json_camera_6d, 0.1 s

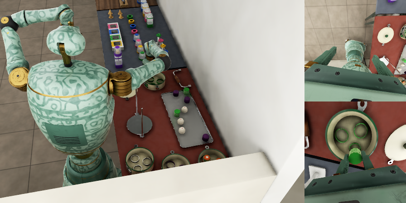R -11 -202 1995, -2 70 72, -74 47 -47, 37. L -462 -318 1664, -1 70 71, 100 4 -2, 110. Base. Camera 2134, 2 -70 -71
{"right": {"position": [-0.011, -0.202, 1.995], "rotation": [0.668, 0.540, -0.512, -0.744, 0.470, -0.475], "gripper": 0.037}, "left": {"position": [-0.462, -0.318, 1.664], "rotation": [0.048, -0.711, 0.701, 0.999, 0.043, -0.025], "gripper": 0.110}, "base": [0.000, 0.000, 0.000]}

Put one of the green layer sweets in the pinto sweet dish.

{"right": {"position": [-0.010, -0.188, 2.011], "rotation": [0.669, 0.540, -0.512, -0.743, 0.471, -0.475], "gripper": 0.034}, "left": {"position": [-0.462, -0.318, 1.665], "rotation": [0.048, -0.711, 0.701, 0.999, 0.043, -0.025], "gripper": 0.110}, "base": [0.000, 0.000, 0.000]}
